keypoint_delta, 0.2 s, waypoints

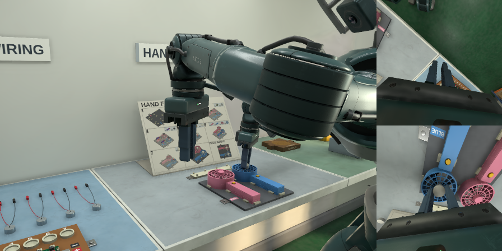R 211 352 1007, -7 100 3, -45 0 -89, 28. L -1 185 580, -1 100 0, -45 0 -89, 12. Base. Camera 417, 0 21 98, 100 -1 0

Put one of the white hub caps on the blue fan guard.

R500504500497499496501499504 B500500500
